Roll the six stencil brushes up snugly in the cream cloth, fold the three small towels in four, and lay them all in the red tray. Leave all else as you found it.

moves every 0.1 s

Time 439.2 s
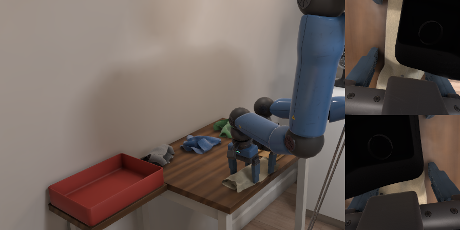C519 R570675586492599491429501570087e649606564 L554675570508599509572500430084e579607492

hold
hold
R500500500500500500497 L500500500500500500497
R500500500500500500497 L500500500500500500497
R500499500500500500497 L500499500500500500497
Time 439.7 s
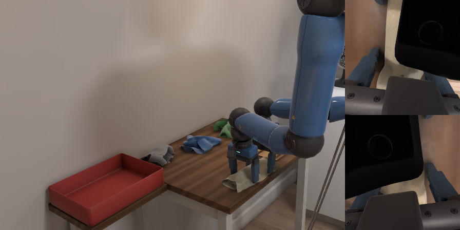C519 R570675586492599491429501570079e649606564 L554675570508599509572500430078e579607492

R500499500500500500496
hold
R500500500500500500496 L500500500500500500497
L500500500500500500497
hold
hold
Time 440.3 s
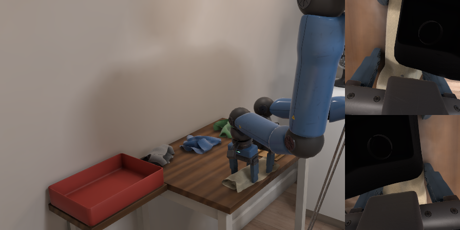C519 R570675586492599491429501570073e649606564 L554675570508599509572500430075e579607492

R500500500501499500497 L500500500500500500497
hold
R500499500500500500497 L500500500500500500497
hold
R500500500
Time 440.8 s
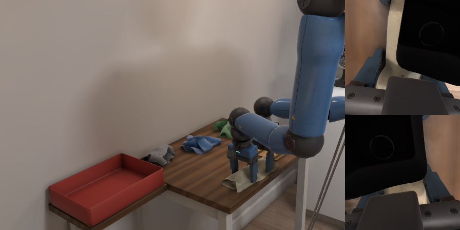C519 R570675586492599491428500570067e649606564 L554675570508599509572500430069e579607492

R500500500500500500497 L500499500500500500497
L500499500500500500497
hold
hold
R500500500500500500497 L500500500500500500497
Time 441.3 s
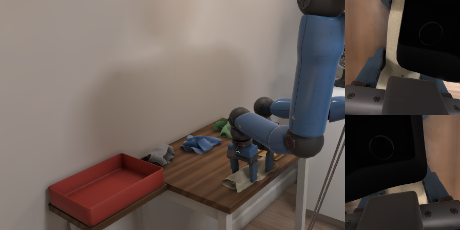C519 R570675586492599491428500570064e649606564 L554675570508599509572500430066e579607492

R500500500500500500497
R500500500500500500497 L500500500500501500497
hold
L500500500500500500497
R500499500500500500497
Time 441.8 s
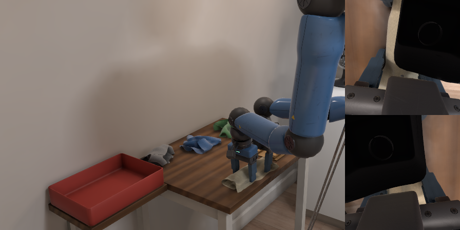C519 R570675586492599491428500570058e649606564 L554675570508599509571500430060e579607492

L500500500500500500496
R500500500
hold
hold
R500500500500500500497 L500499500500500500497
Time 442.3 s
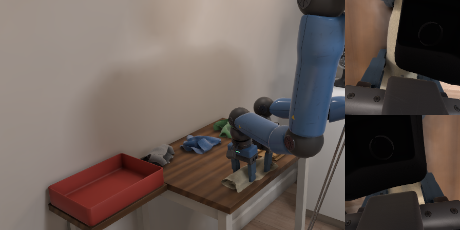C519 R570675586492599491428500570055e649606564 L554675570508599509571500430056e579606492

R500500500500500500497
R500499500500500500497 L500500500500500500497
hold
R500500500
R500500500500500500497 L500500500500500500497
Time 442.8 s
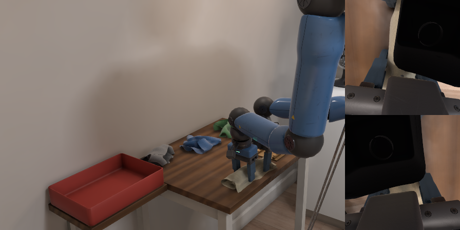C519 R570675586492599491428500570050e649606564 L554675570508599509571500430050e579606492

hold
hold
hold
R500500500500500500497 L500500500500500500497
hold
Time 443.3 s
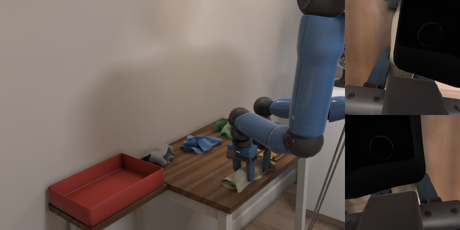C519 R570675586492599491428500570044e649606564 L554675571508599509571500430044e579606492

R500500500500500500497 L500499500500500500497
hold
hold
R500500500500500500497 L501500500500500500497
hold
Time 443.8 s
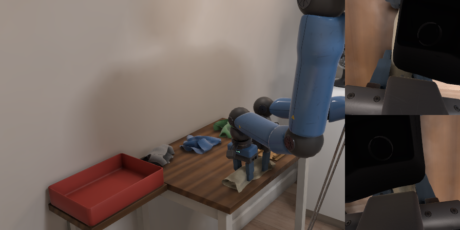C519 R570675586492599491428500570039e649606564 L554675571508599509571500430039e579606492

L500500500
R500499500500500500497 L500500500500500500497
R500499500500500500497 L500500500500500500497
R500500500500500501497 L500500500500500500497
hold
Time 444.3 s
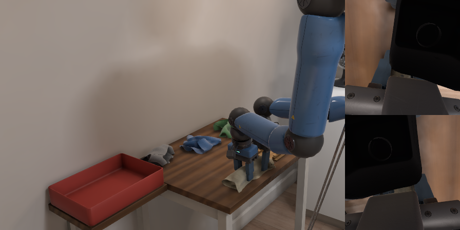C519 R570675586492599491428500570036e649606564 L554675571508599508571500430036e579606492

hold
R500500500500500500508 L500500500500500500509
hold
hold
hold
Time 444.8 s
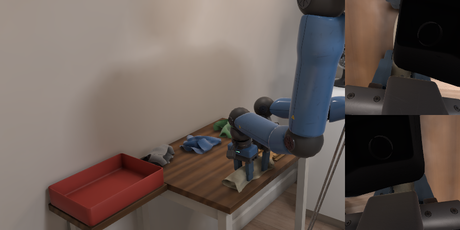C519 R570675586491599491428500570036e649606564 L554675571509599508571500430035e579606492

L500499500500500500497
L500499500500500500490
R500500500500500500490 L500500500500500500490
R500500500500500500490 L500500500500500500490
L500500500500500500505
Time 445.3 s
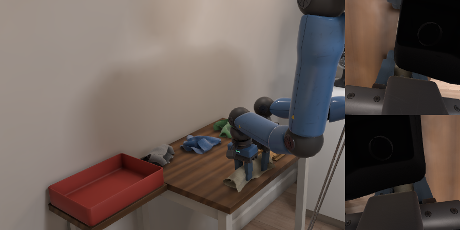C519 R570675586491599491429500570034e649606564 L554675571509599509571500430027e578606492

L500500499500500500507
R500499500500500500503
hold
L500500501
hold
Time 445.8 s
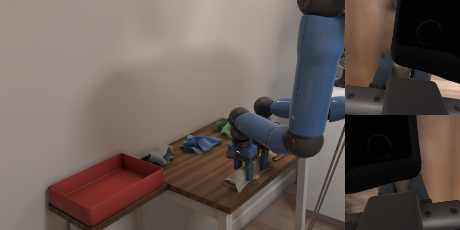C519 R570675586491599491429500570029e649606564 L554675570509599509571500430034e579606492

L500500500
R500500500500500500497 L500500500500500500497
L500500500500500500497
R500500500500500500497 L500500500500500500497
R500500500500500500497
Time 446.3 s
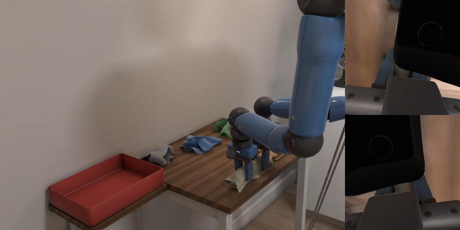C519 R570675586491599491429500570034e649606564 L554675571509599508571500430029e578606492

R500500500500500500497
R500500500500500500497
hold
hold
R500500500500500500497 L500500500500500500497
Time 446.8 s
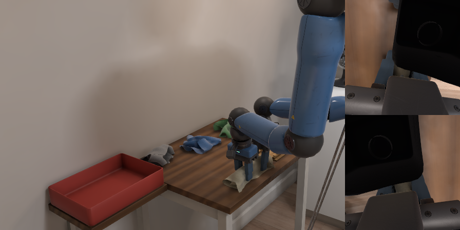C519 R570675586491599491429500570030e649606564 L554675571509599508571500430030e578606492

R500500500500500500497
R500500500500499500497
R500500500500499500497
hold
R500500500500500500497 L500500500500500500497
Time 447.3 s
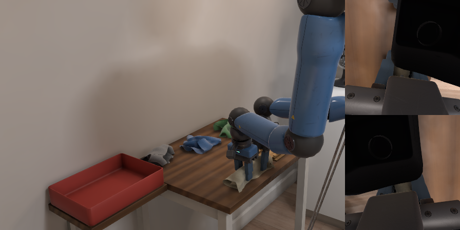C519 R570675586491599491428500570030e649606564 L554675571509599508571500430029e578606492

L500500500500500500497
R500500500501500500497 L500500500500500500497
R500500500501500500497 L500500500500500500497
R500500500500500500497 L500500500500500500497
R500500500500500500497 L500500500500500500497
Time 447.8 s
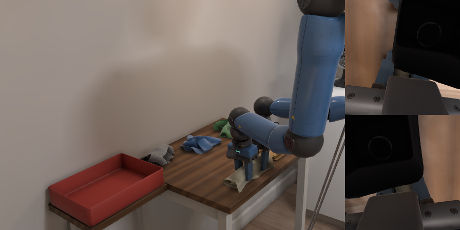C519 R570675586492599492429500570029e649606564 L554675571509599509571500430029e579606492

R500501500500500500497 L500500500500500500497
R500501500500499500497 L500500500500500500497
hold
L500501500500500500497
L500501500500500500497
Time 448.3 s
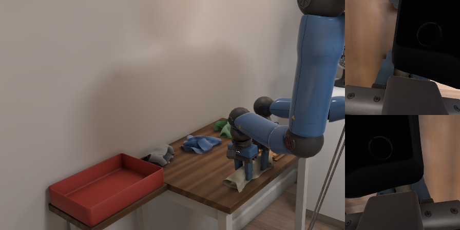C519 R570675586492599492428500570029e649606564 L554675571509599509571500430029e579606492

L500500500
hold
R500500500
R500499500 L500499500
R500499500 L500498500500500500497
